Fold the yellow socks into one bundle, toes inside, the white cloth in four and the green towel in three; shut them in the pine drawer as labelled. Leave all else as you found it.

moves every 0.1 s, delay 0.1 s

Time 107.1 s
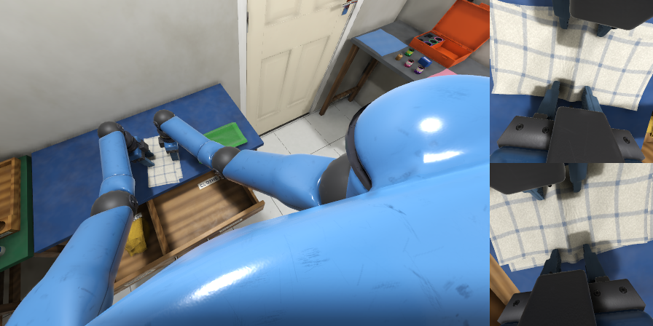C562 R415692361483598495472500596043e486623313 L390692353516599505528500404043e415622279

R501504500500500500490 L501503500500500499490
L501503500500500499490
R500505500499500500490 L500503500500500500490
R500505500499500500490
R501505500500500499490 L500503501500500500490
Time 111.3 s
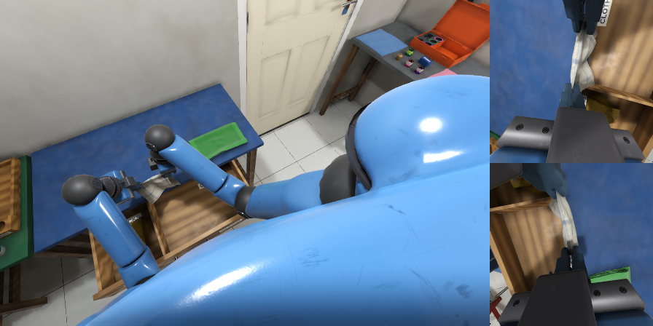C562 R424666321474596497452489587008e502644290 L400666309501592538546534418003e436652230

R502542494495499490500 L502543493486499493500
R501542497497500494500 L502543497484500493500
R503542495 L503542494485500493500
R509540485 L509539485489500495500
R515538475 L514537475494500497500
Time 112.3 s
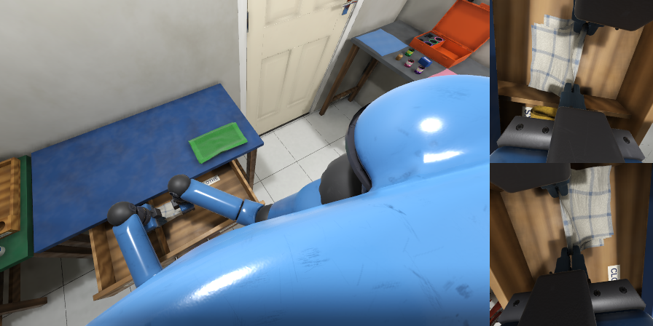C562 R436708298485599492451500587008e519651277 L413708285515598509550500413003e446654215

R516526473 L516526472
R510521482 L511521482
R505515490 L505515490
R502508496 L501508496
hold
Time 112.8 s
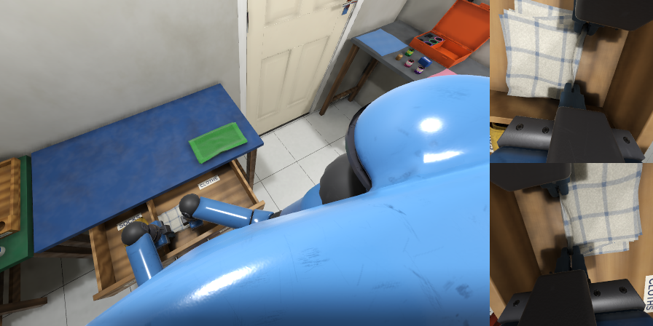C562 R442720287485598491451500587008e528653272 L419719274515598509550500413003e454653203

hold
hold
R500500500500500500518 L501500500500500501523
hold
hold
hold
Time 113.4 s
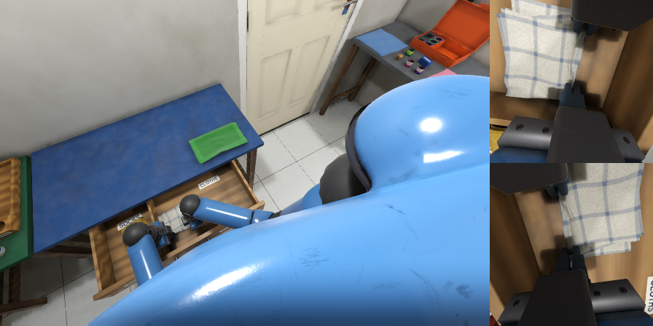C562 R442720287485598491451500587008e528653272 L419720274515599509549501413004e454652202

L499500501
hold
R500499500
hold
R502499498 L502499497
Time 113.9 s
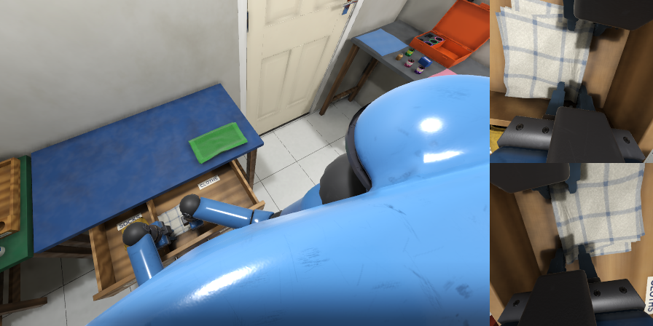C562 R442720287485598491451500587026e528653272 L419720274514599509550501413026e454652202

R504499493 L504499493
R506497490 L506496490
R506493489 L506492489
R505484492 L505483492
R502471498501500500500 L502469499
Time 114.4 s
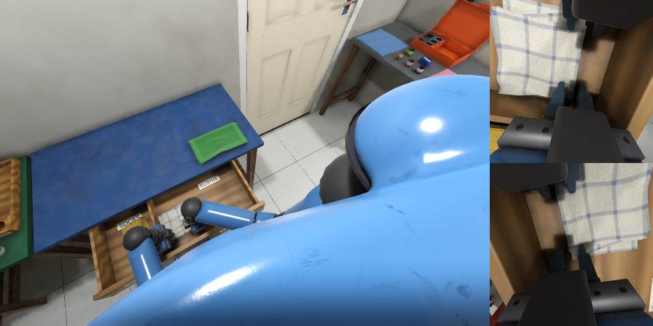C562 R445719283485598491451500587026e531654271 L421718270514599509550501413026e457651198

R501462508503500501500 L501460510503500501500
R501459520506500503500 L501458522507500504500
R501459528509500505500 L501459529510500505500
R501460532511500506500 L501459533511500506500
R502460533511500506500 L502459534510500506500
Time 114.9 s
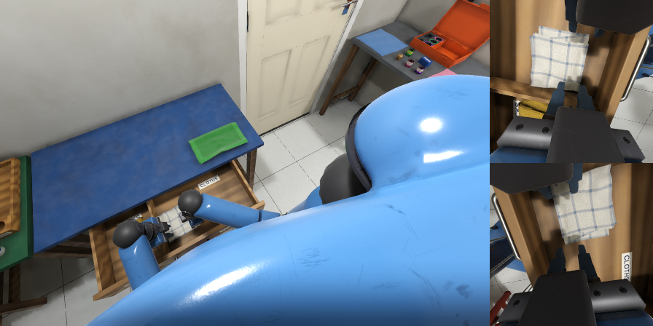C562 R446698290480598500451490587026e534654271 L422698277509598518549512414026e456651197

R503460533509500505500 L504459534508500504500
R509466535506500502500 L509466537505500503500
R517477540 L516480542501500503500
R523488543501501498500 L521492547499499502500
R526497545501501497500 L522498549498499502500
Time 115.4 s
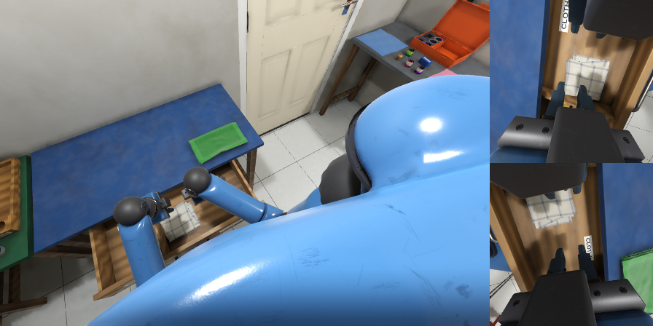C562 R450679309473596513452475584026e533654272 L427679298501596530548526416026e447654210

R526501546501501497500 L522500548497499502500
R526502545501501496500 L522501547497499502500
R525501545502501496500 L521501547498500502500
R525501546502501496500 L521500547498500502500
R526501546501501497500 L522500548498499502500
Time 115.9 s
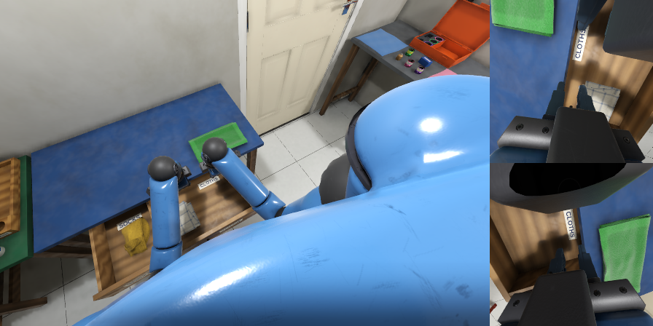C562 R464679335479597515452477585026e531653276 L439679325496597525548523416026e444652236

R526502546501501497500 L522501548498499503500
R525502546501501496500 L521501547498499502500
R525501545501501496500 L520500545498499502500
R525500544501501497500 L517500539498500502500
R525501543501501497500 L513500529499500501500
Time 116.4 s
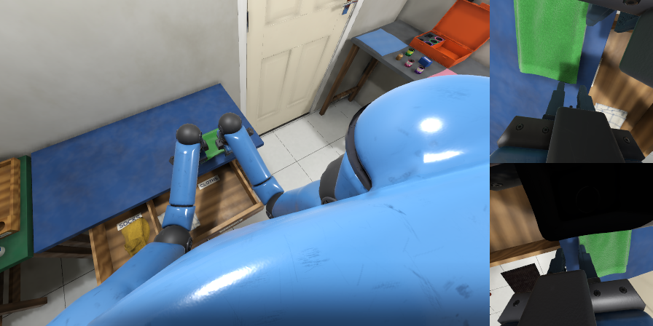C562 R479679360486598516452479585026e527651288 L451679351491598519549521415026e449641262

R521501537501500497500 L508500517500500501500
R515500527501500498500 L503500506
R509499516501501498500
hold
hold
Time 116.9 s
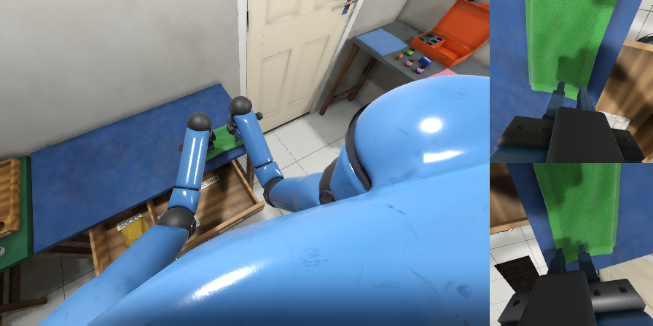C562 R489680378490598517452480585026e526648298 L455680359489598518548521415026e452636270

R500500500
hold
R500500500500500500534 L500500500500500500534
hold
hold
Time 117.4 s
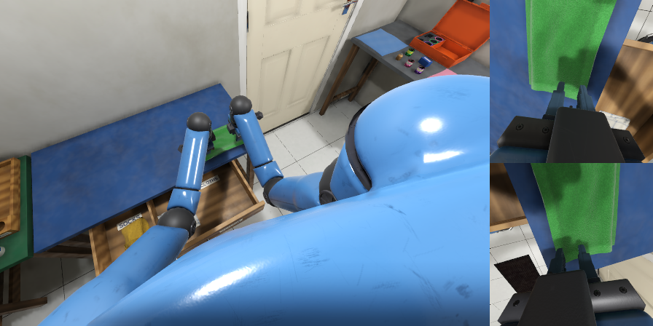C562 R489680378490598518452480585026e526648299 L455680359489598518548521415026e452636270

hold
hold
hold
hold
hold
R500504499 L500505499
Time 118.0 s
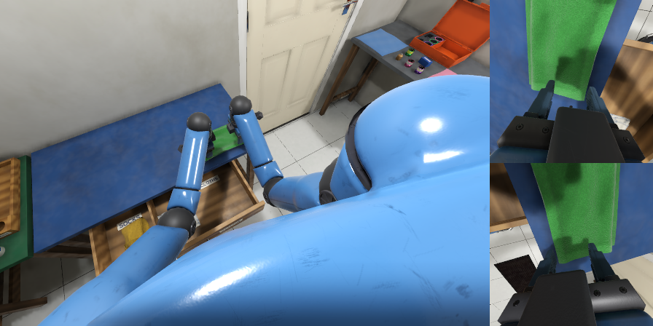C562 R489680378490598518452480585060e526648299 L455680359489598518548521415060e452636270

R500513497 L499514498
R499520497 L499520497
R499521498 L500520498
R500518499 L500518499
R500514499 L500514499
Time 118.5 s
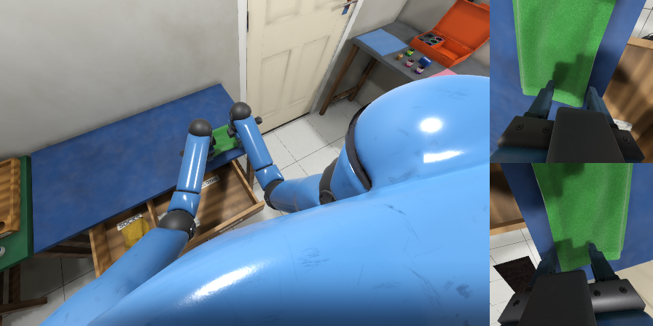C562 R488687377490598518452480585060e526649296 L454687359489598518548521415060e451637269

R500510500 L500509499
L500504500
hold
hold
R500505500500500500460 L500504500500500500460
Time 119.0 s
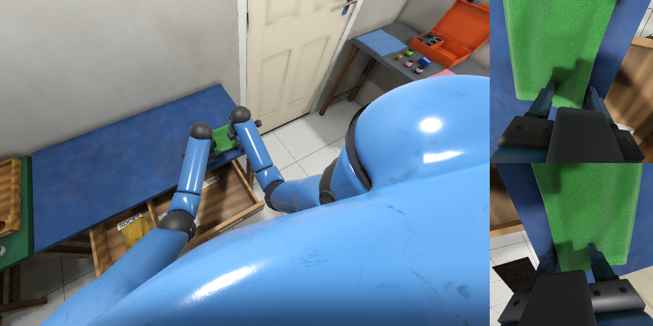C562 R488691378490598518452480585060e527649297 L454691359489598519548522415059e451637269

R500504500501500500460 L500504500500500500460
R500504500501500500460 L500504500500500500460
R500504501501500501460
R500503502500500501490 L499503502501499500460
R500502501500500500490 L499502501500499500490
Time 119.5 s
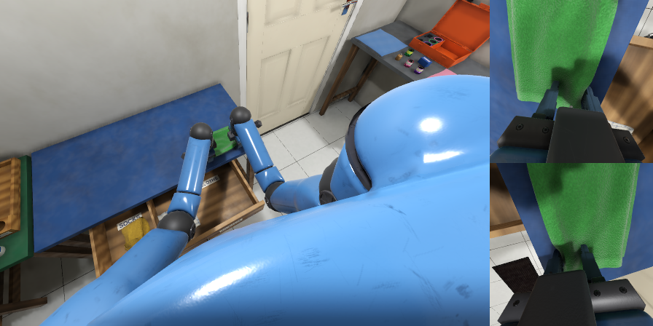C562 R488691377490598518452479585028e527649296 L454691359490598518548521415037e451637269

R500502499500500499490 L500502499499500500490
R500502499500500500490 L500503498499501500492
R500502500500500500490 L500502499500500500490
R501503500499500500490 L500502500500500500490
R501503500499500499492 L500503499499500500492
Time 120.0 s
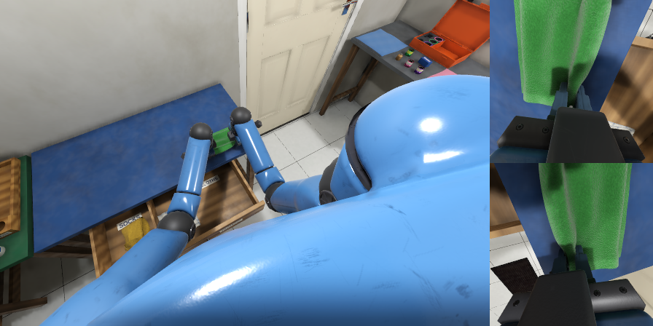C562 R488691377490598519452478585017e527650295 L454691359490598519549522415015e451637269

R501503500499500499492 L500503499499500500492
R500502500499500500490 L500503499499500500492
R501503500499500500492 L500503499499500500493
R501503500500500500492 L500503499499500500492
R501503500500500499492
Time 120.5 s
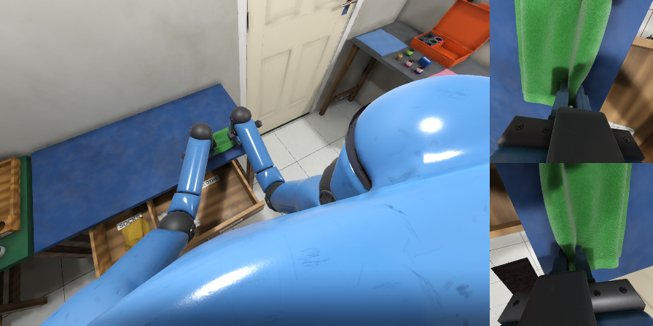C562 R488691377490598518452479585017e527649296 L454691359489598519549522415015e451637269

R501503500499500499500
R501503500499500500492
R501503500499500500492
R501503500499500499492
hold
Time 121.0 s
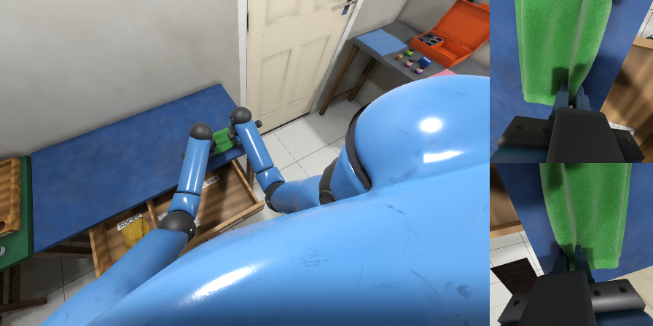C562 R488691377489598519452479585015e527650295 L454691359489598519549522415015e451637269

hold
hold
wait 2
R499491499502500501500 L498491498501500501500
R496478497505500503500 L496478496504500503500
R492465493508500505500 L493465492508500505500
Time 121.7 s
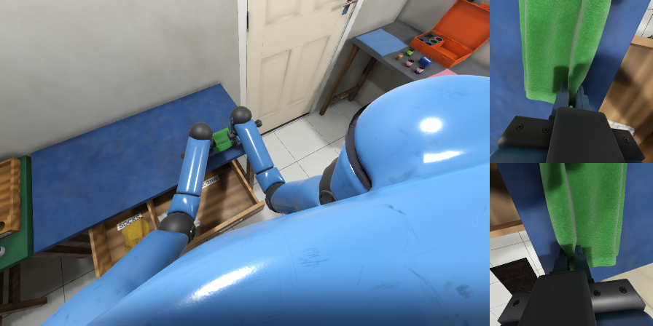C562 R488688377488597521452476584014e527650294 L454688358488597521548524416014e451638267

R489455487510500506500 L490456486511500506500
R485457478511500506500 L485457476511500506500
R482465469510500505500 L482464467510500506500
R484479459508500504500 L484479459507500505500
R489494453505500503500 L489494453504500503500
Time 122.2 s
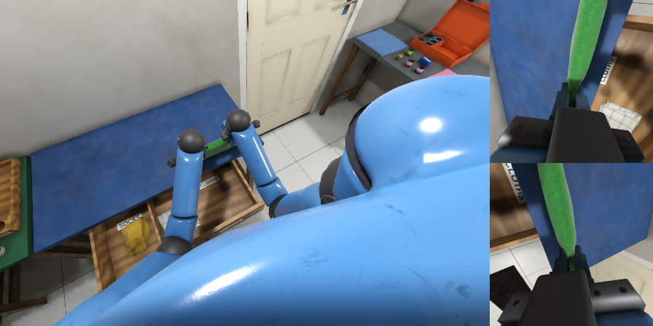C562 R480668365479590538456456578014e530652285 L447667346479590539545544422014e450646253

R493509451 L493509451
R495521454499500500500 L496521454
R496535466497500499500 L496534466497500499500
R497545478495499498500 L496545478495500498500
R499551488494499497500 L498551488494500497500
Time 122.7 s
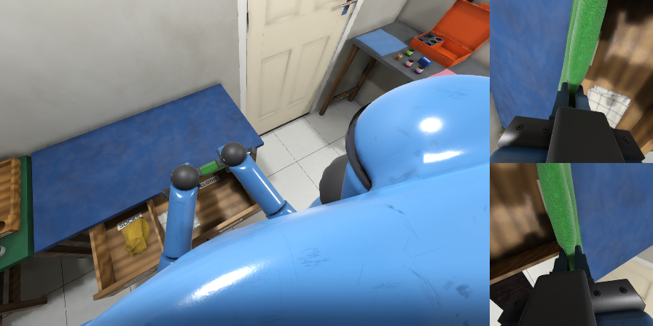C562 R477679343479590539456456578014e541654268 L443678324478590539544544422014e446653228

R501552491493500496500 L501552491493500496500
R507548485491500495500 L507548485491500495500
R513543476490500494500 L512542476490500494500
R515535472490500495500 L515535472491500494500
R515528472491500495500 L516528472491500495500
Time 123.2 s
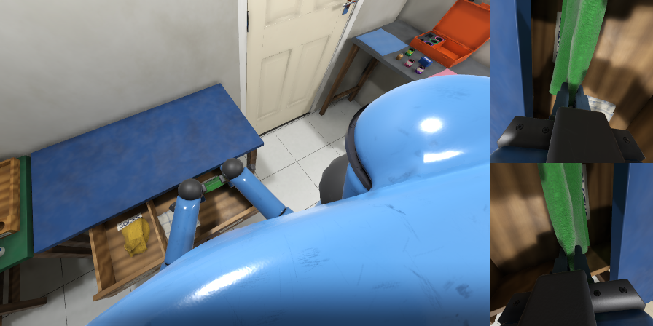C562 R480705332487596523452473584014e545654263 L446705313486596524548527416014e446654221

R514522475492500495500 L515523474492500496500
R513519478493500496500 L513518478493500496500
R512515481494500497500 L511515481494500496500
R511512482495500497500 L510512482495500497500
R509510484496500497500 L509510484495500497500
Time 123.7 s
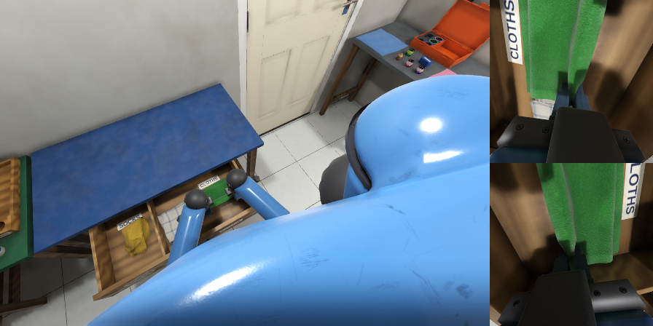C562 R488716320494599510451488586014e549653260 L454716301494599511549513414013e445654216

R507509486496500498500 L507509486496500498500
R504505492 L504506492
R502502497 L502502497499500499500
hold
hold
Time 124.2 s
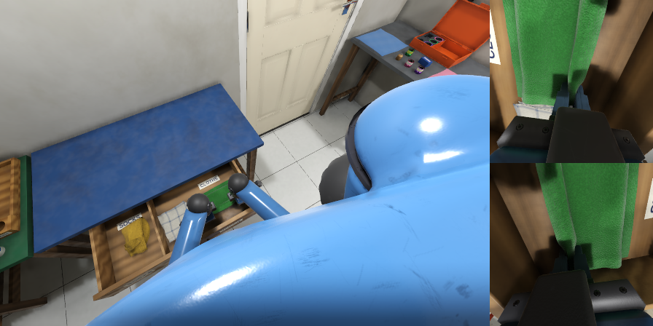C562 R490719315497600506451493587014e551652258 L456719296497600506550507413013e445654214

R500500500500500500540 L500500500500500500540
R500500500500500500540 L500500500500500500540
R500500500500500500540 L500500500500500500540
R500500500500500500540 L500500500500500500540
R500501500500500500540 L500501500500500500540
R500500501500500500527 L500500500500500500534
hold
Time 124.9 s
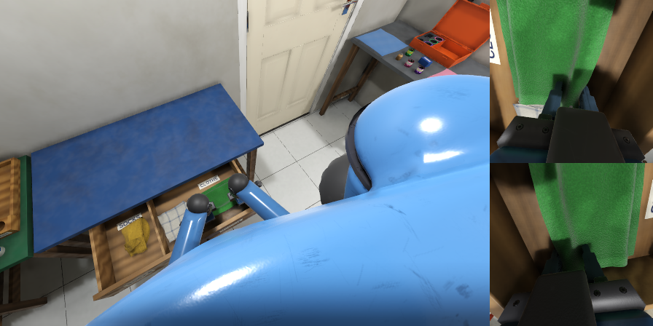C562 R490719315497600506451493587047e551652258 L456719296496600507550507413041e445654214

R500500500
hold
hold
hold
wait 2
R500497500 L500498500
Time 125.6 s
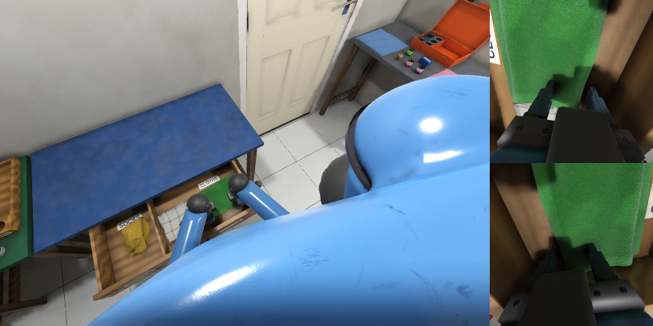C562 R490719315497600506451493587060e551652258 L456719296496600507550507413060e445654214

R500494500 L500495500
R500487500 L500487500
R500477500 L500479500
R499467502502500501500 L498469500502500501500
R498460504505500503500 L496461500504500503500
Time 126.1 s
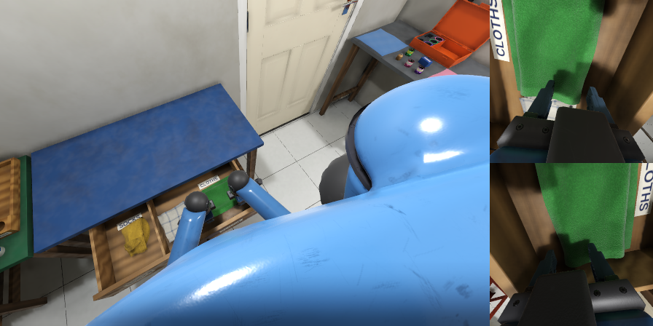C562 R490711315496600507451492587060e552652258 L456711296496600507550508414060e445654213

R497458506510500505500 L493460499508500505500
R497460510513500507500 L488462498512500507500
R503462519514500508500 L479466493514500507500
R510465528513500507500 L470471487513501505500
R518471535510500505500 L462481481510501502500
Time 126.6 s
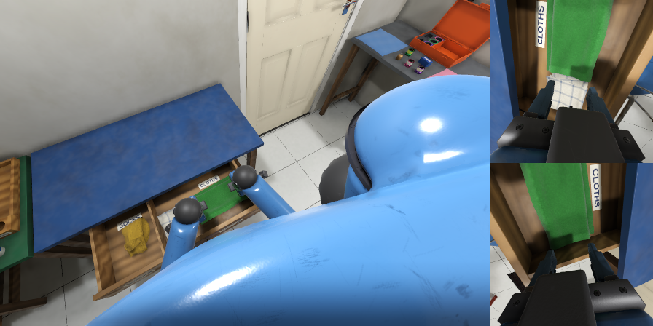C562 R491689323485595527453469583060e556651254 L448691294486595527547530417060e443653204

R523476539507500504500 L458491478507501500500
R525479541506500503500 L457496476505501499500
R526481542506500503500 L457497476505502498500
R525482540505500502500 L459498477504502498500
R523483536504500502500 L462498479503501498500
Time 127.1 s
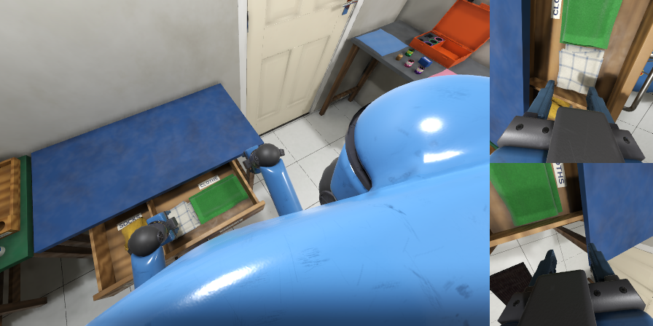C562 R504676344478589539456455578060e547652252 L426686282490592538546539420060e453648185

R519487529504500502500 L470498483503501499500
R514490522 L478499487
R507494511 L488500493501500500500
R502498503501500500500 L496500498
hold
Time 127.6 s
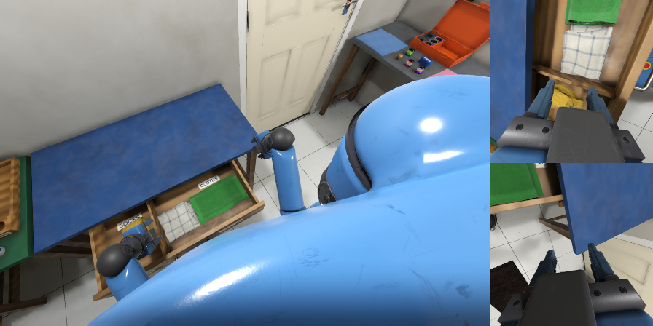C562 R511671356475587543457451576060e541653260 L413685274492590542545541421060e467647188

hold
hold
L504504490498500500460
L510508477495499500460
L515511466493498501460
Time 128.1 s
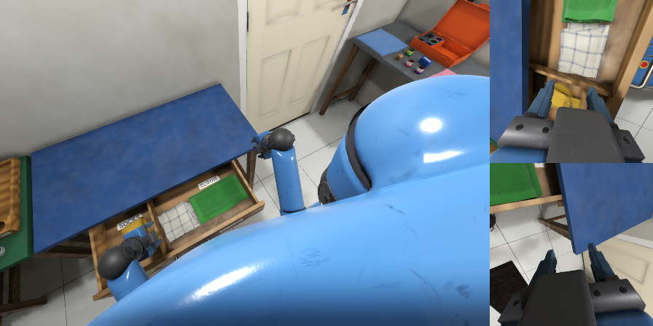C562 R511671356475587543457450575060e541653259 L415687271492591540546539420060e469646187

L519514458491498502500
L520515455491498501460
L520518456491498501461
L515529467492499501500
L508540480495499501500
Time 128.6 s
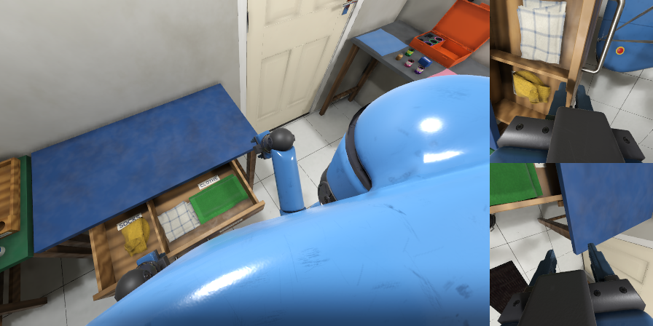C562 R511671356475587543457450575060e541653260 L425696249488596525548527416017e478635172

L499543497499499501500
L492538513502500502500
L485522527505500503500
L480507536508500504500
L476502541509500505500
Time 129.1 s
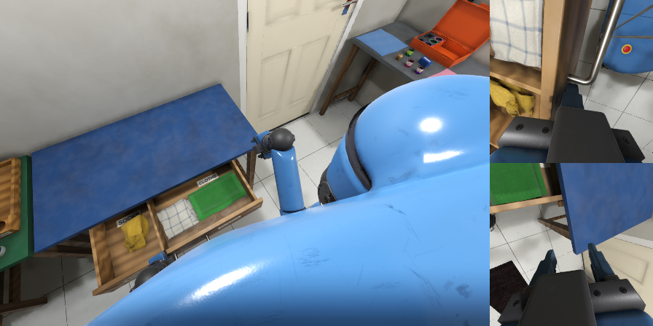C562 R511671356475587543457450575060e540653260 L421714254484595527547531418000e474637173

L475502542509500505500
L475502542509500505500
L476502542508500505500
L476502541508499505500
L476501541509499505500
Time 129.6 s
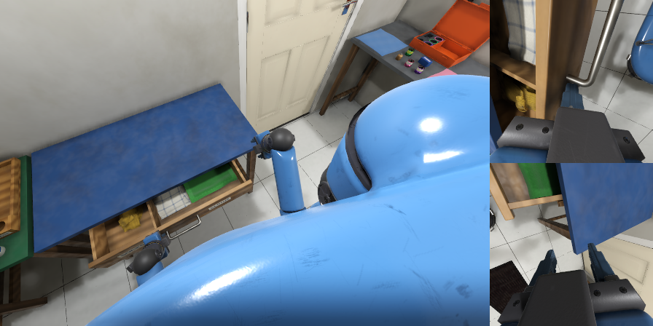C562 R511671356475587543457450575060e541653260 L409714275476588542543548424000e466645183

L476501541509500505500
L476501541509500505500
L476500540508500505500
L478500538507500505500
L481500532506499503500
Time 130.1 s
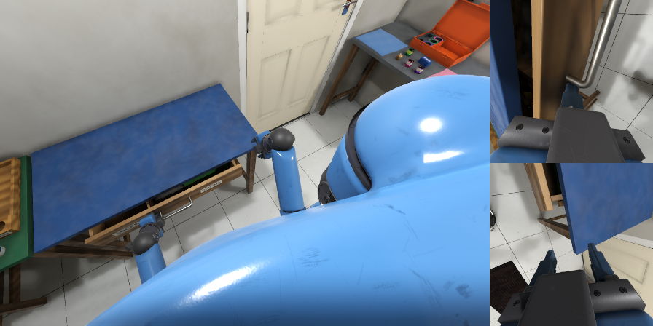C562 R511671356475587543457450575060e541653260 L398715296469578555538563432000e457651196

L485500524504499502500
L488499518
L490499514
L491499513
L492499511
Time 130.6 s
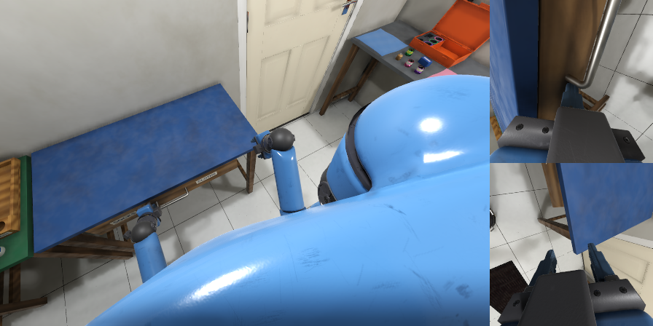C562 R511671356475587543457450575060e541653260 L392715306467574558537567435000e452653205

L494499509
hold
hold
hold
hold
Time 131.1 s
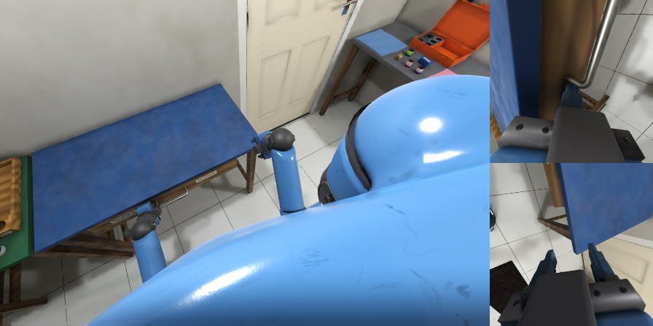C562 R511670356475587544457450575060e540653260 L392715307468575558537566435000e451653207

L499494499501499501540
L504488489501499501540
L513480475500500500540
L518472466500500499540
L515462468498500499540
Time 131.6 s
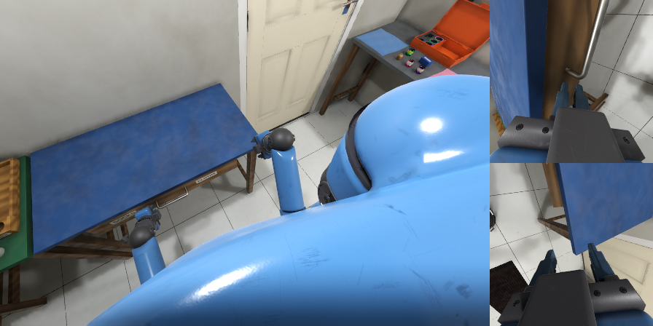C562 R511671356475587543457450575060e541653259 L396708298467575558537566435020e456652199

L510456475496500498533
L506455480495500497500
L504457484495500497500
L504465487495500498500
L503475491497500498500
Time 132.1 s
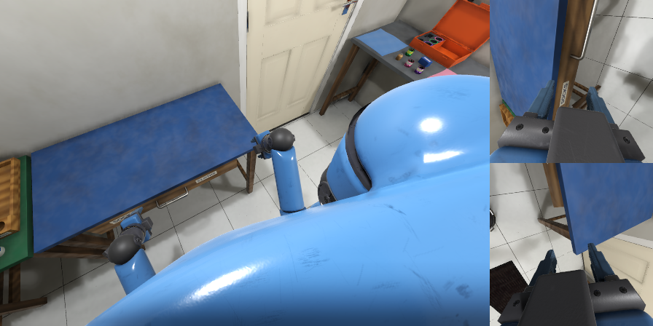C562 R511671356475587543457450575060e541653259 L400685286470580552540560430060e463649190

L501487495
L500496498499500500500
hold
hold
hold
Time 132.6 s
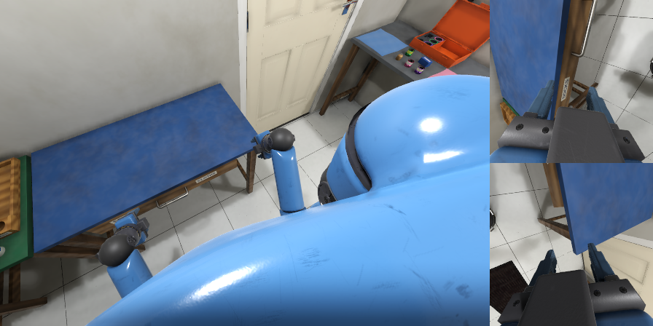C562 R511671356475587543457450575060e541653260 L401680285471582550540558429060e463649191

hold
hold
hold
hold
hold
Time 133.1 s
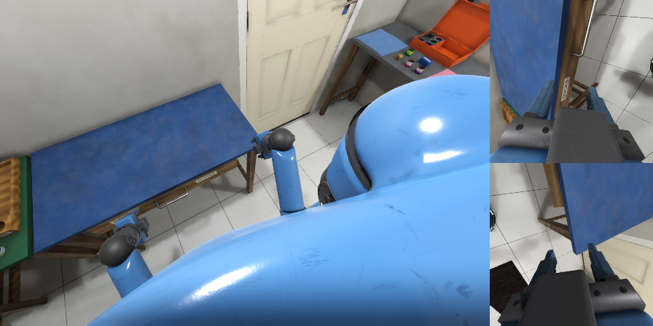C562 R511671356475587543457450575060e541653260 L401680285471582550540558429060e463649191

hold
hold
hold
hold
hold
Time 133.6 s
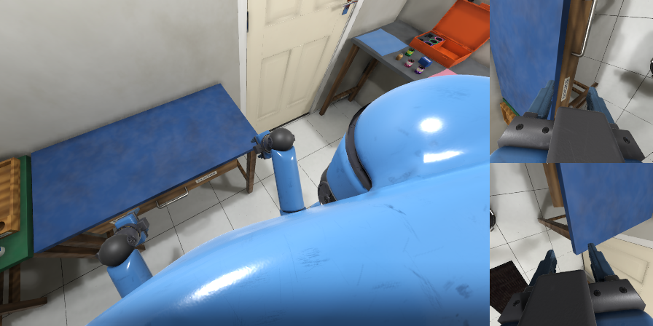C562 R511671356475587543457450575060e541653260 L401680285471582550540558429060e463649191

done
